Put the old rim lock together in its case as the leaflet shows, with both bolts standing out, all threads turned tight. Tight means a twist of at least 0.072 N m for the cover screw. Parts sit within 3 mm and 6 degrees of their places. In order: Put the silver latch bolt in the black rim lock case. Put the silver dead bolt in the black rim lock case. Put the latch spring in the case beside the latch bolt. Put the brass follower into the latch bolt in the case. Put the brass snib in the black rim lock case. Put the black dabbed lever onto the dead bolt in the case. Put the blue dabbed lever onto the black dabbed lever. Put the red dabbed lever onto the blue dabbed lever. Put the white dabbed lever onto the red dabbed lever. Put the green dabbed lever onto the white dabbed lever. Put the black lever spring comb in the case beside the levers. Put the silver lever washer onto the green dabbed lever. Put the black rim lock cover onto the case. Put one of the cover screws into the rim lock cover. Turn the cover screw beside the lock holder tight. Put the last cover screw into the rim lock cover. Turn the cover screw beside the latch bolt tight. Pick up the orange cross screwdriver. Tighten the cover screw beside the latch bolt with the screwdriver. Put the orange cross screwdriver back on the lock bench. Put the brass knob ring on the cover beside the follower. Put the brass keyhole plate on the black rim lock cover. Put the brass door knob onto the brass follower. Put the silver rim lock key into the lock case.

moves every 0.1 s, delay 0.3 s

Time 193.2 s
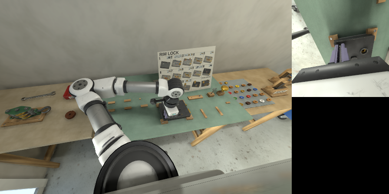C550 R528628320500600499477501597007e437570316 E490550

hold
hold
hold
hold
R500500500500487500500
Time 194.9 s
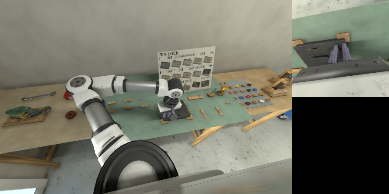C550 R528628321500600500411500454013e438564316 E490550

R500499500500438500500
R500500500499438499500
R500500500500438499500
R500500500500437500500e501494500
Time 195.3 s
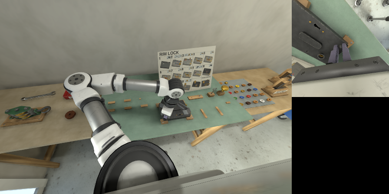C550 R528628321500600500477500403013e438561316 E490550

R501500500500437500500
R501500500500438499500
R500500500500438499500
R500500500500438500500
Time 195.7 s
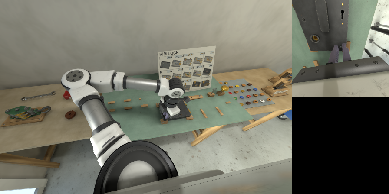C550 R528628321500600500559500419013e438558315 E490550

R500500500499438500500
R500500500499438500500
R500500500500437500500
R500500500500437500500e502489498
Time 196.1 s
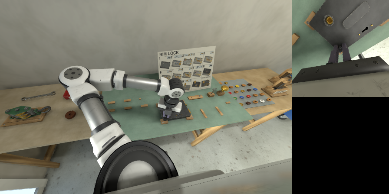C550 R528628321500600499600500502013e439553315 E490550

R500500500500438500500
R500500500500451500487
R500500500500474500500
R500500499500492500500
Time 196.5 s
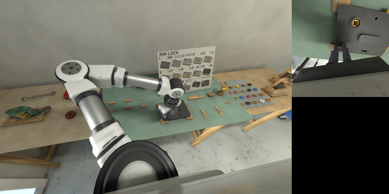C550 R528628321500600499571501571013e440549314 E490550

hold
hold
hold
R501500501500513500500
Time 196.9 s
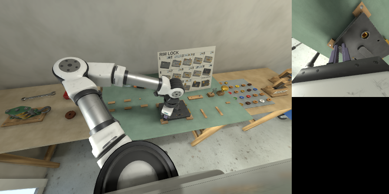C550 R528628320500600499543501590008e441547313 E490550

R501500501500536500500
R501500501500555499500
R500500501500562499500e496516502
R500500502501563499500
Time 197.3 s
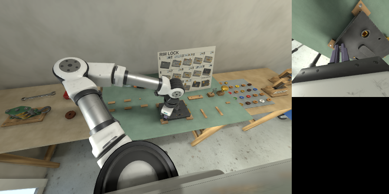C550 R528628320499600499560501580008e440548314 E490550

R501500502501563500500
R501500502501563500500
R501500502501563500500
R501500502501563499500e498515501
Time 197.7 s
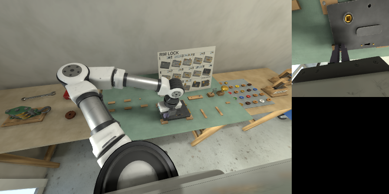C550 R528628320499600499600501496008e439553315 E490550

R501500502500563499500
R501500502500563499500
R501500502501563499500
R501500502501563499500
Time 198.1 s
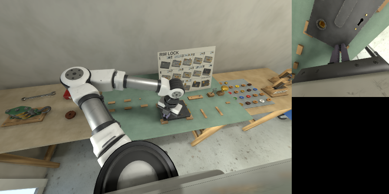C550 R528628320499600499570500429008e439558315 E490550

R501500502501563500500
R501500502501563500500
R501500501501563500500
R501500501500563500500
